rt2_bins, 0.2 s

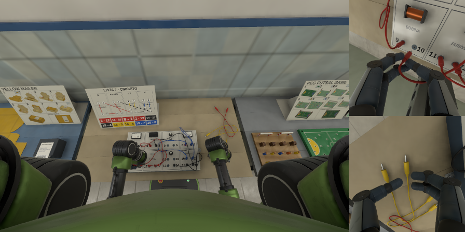R 255 -264 37, 0 0 -100, 34 94 0, 15, tips 0 -17 130, 12 16 131, -12 15 130. L 200 222 107, -22 34 -91, 17 -91 -38, 0, tips 0 5 142, 12 -13 147, -12 1 142. Base. Head 0 62. Camera 95 0 905, 47 0 -88, 0 -100 0

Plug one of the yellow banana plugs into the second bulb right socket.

0 123 131 115 128 130 126 225 128 128 128 128 128 128 128 128 128 128 128 120 128 126 128 255 128 128 128 128 128 128 128 128 128 128 128 128 128 128
